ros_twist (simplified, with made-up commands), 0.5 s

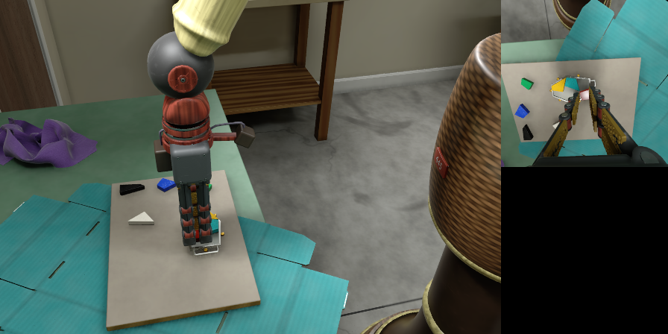R 622 143 55, 0 1 -100, -24 97 1, 20. Camera 516 671 584, 3 -79 -61, -100 -4 0

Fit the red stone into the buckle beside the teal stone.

twist: {linear: {x: 0.001, y: 0.001, z: 0.000}, angular: {x: 0.00, y: 0.00, z: 0.00}}
gripper: {position: 0.018}
